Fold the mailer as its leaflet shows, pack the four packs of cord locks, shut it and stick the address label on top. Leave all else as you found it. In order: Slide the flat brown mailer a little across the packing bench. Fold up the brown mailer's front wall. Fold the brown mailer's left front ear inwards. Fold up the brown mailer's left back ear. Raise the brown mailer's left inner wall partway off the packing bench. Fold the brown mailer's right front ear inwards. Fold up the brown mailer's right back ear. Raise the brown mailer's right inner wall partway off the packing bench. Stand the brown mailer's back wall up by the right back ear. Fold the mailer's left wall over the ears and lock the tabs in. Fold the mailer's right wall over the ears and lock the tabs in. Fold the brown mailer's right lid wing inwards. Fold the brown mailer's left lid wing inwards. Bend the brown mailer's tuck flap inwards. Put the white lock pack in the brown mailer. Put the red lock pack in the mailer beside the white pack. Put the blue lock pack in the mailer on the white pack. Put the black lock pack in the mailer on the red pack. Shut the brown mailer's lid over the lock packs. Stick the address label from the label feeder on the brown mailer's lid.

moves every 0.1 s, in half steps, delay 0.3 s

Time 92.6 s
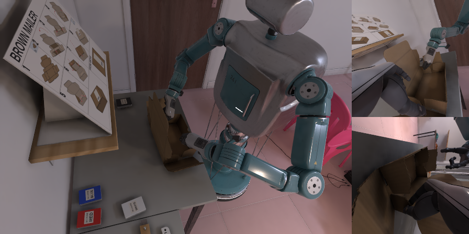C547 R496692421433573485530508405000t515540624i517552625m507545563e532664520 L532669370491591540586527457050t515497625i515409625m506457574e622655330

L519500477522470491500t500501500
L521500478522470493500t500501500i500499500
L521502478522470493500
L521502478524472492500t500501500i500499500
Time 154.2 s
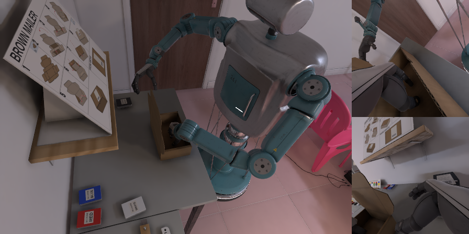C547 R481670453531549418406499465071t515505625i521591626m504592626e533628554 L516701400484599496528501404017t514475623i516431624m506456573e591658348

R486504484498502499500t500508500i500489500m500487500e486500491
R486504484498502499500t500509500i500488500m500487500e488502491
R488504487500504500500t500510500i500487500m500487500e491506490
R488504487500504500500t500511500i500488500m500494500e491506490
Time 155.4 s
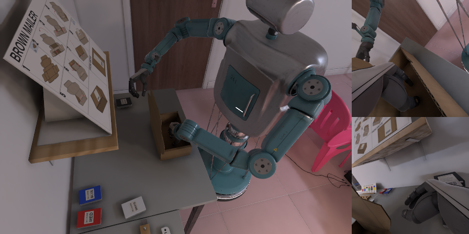C547 R474671444526546415404500471013t515532624i521559625m504560625e527632548 L516701400484599496528501404017t514475623i516431624m506456573e591658348

R506504472t500504499i500498500
R514500467500498500500t500501500i500499500e483496488
R519500464500498500500t500503499i500498499m500499499e503530486
R521504461t500499500i501500500m499500500
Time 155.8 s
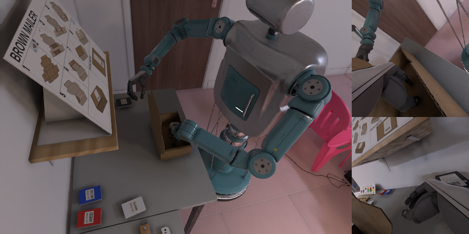C547 R473672440525545414404500472012t515533624i521560626m504560625e524632545 L516701400484599496528501404017t514475623i516431624m506456573e591658348

R515504465500502500500t501505499i500496499m500498500
R507502479t501510497i499493498m500497499
Rt501513496i499491497m500496498
Rt499495502i500504502m500501501
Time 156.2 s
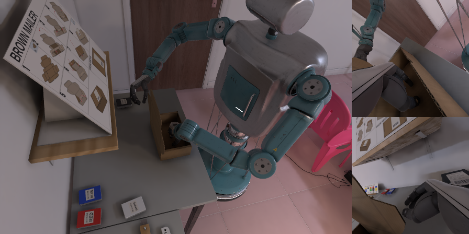C547 R477672432525545414404500472009t515535624i521558625m504559625e523637542 L516701400484599496528501404017t514475623i516431624m506456573e591658348

Ri501505502
hold
Rt500496501i500502500m500502500
R510502508t500496500i500503500m500503500
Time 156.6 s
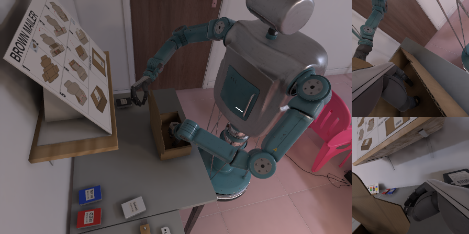C547 R478672430525545414404500472002t515540623i521556625m504557625e525641540 L516701400484599496528501404017t514475623i516431624m506456573e591658348

R524502517t500499500i500501500m500501500
R527502514t500495500i500505500m500504500
R518502504t501497500i500501500m500501500
R511502498t501491500i500506500m500506500
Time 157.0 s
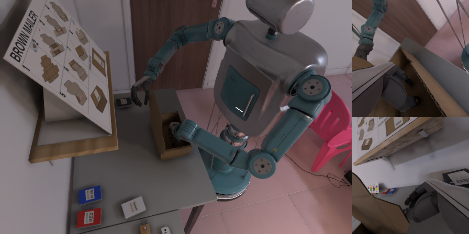C547 R479672432525545414404500472011t515534624i521560625m504560625e525640541 L516701400484599496528501404017t514475623i516431624m506456573e591658348

R511500498t501495500i500501500m500501500
R513502498t501489500i500506500m500506500
R511502498t501493500i500502500m500501500
R511502493t501488500i500507500m500507500
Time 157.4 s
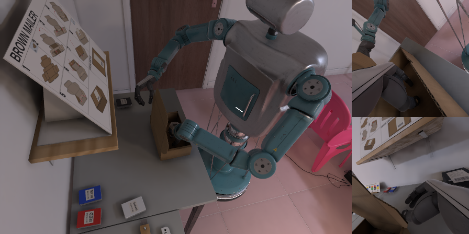C547 R483672433525545414404500472019t515530624i521564625m504564625e528641544 L516701400484599496528501404017t514476623i516431624m506456573e591658348

R512500491t500492500i500502500m500502500
R512500490t501487500i500507500m500507500
R513500488t501490501i500502500m500503500
R516500478t502485500i500507500m500507500
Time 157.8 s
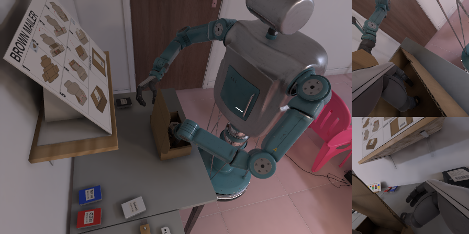C547 R485672432525545414404500472031t515524623i521569625m504569625e530643544 L516701400484599496528501404017t514476623i516431624m506456573e591658348

R522500468t502489501i500502500m500502500
R520500463t503492501
R517502466t502495501i500498500m500498500
R510502472t501505501i500497500m500497500
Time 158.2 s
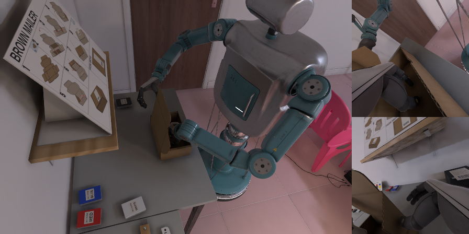C547 R489672429525545414404500472045t514515623i521575626m504575625e532647542 L516701400484599496528501404017t514476623i516431624m506456573e591658348

R504500476t500509500i500496500m500496500
R501500479t500513500i500496500m500496500
R500502481t500504499i500497499
R501504485t500505499i500494499m500497499
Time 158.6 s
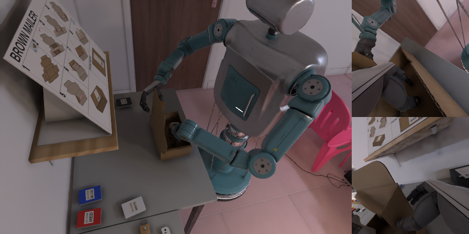C547 R492672423525545414404500472046t515512625i521573626m504573625e534654537 L516701400484599496528501404017t514476623i516431624m506456573e591658348

R498504487
R498502487t500504500i500496500m500497500
R497502486t500504500i500497500m500497500
R496502488t500504500m500497500
